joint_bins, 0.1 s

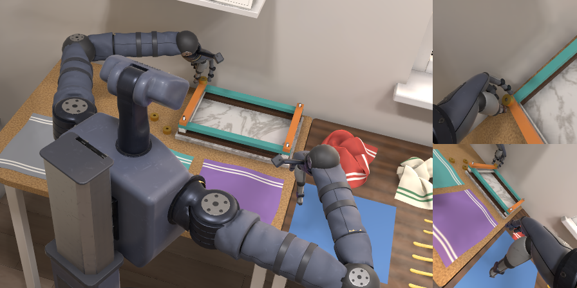R joints 92 83 -78 133 -87 63 -170, 405 -245 932, 0 0 -100, 74 67 0, 96, tips 15 -12 123, 21 106 124, 4 106 125, -13 107 122, -28 104 102. L joints 85 50 -84 95 55 -73 62, 636 271 869, 0 0 -100, -97 -22 0, 5, tips -2 -32 125, 31 -61 126, 7 -44 70, -10 -40 63, -21 -40 57. Torso joints 565. Base. Camera -674 -733 2144, 59 42 -69, 63 -77 8

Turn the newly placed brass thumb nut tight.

128 128 128 128 128 128 128 255 128 128 128 128 128 128 128 128 128 128 128 128 128 128 128 128 128 128 128 128 128 128 43 133 129 128 124 126 128 128 128 128 128 128 128 128 128 128 128 128 128 128
